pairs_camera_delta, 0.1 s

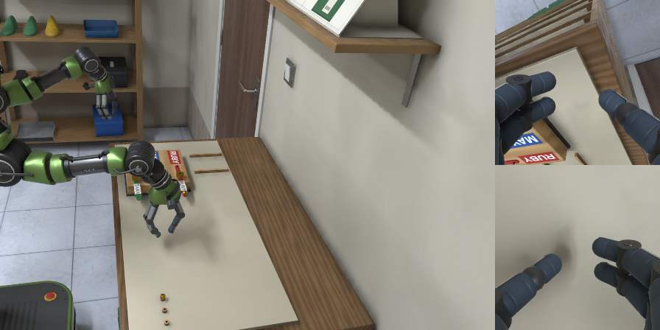R -241 185 1367, -9 93 36, -88 9 -46, 25, tips 0 -22 146, 12 21 147, -12 21 147. L -533 -200 1849, 11 92 39, 24 -40 88, 35, tips 0 26 146, 12 -26 147, -12 -25 146. Base. Camera 957, 10 -86 -51

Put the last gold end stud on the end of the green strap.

R: position x=+11 y=+48 z=-69 rotation rx=-1.1 ry=+5.4 rz=+3.5 thumb thumb_x=+0 thumb_y=+0 thumb_z=+0 index index_x=+0 index_y=+0 index_z=+0 middle middle_x=+0 middle_y=+0 middle_z=+0 | L: position x=+0 y=+0 z=+0 grip=+1 thumb thumb_x=+0 thumb_y=+0 thumb_z=+0 index index_x=+0 index_y=+0 index_z=+0 middle middle_x=+0 middle_y=+0 middle_z=+0 | base forward=+0 left=+0 turn_left=+0.0
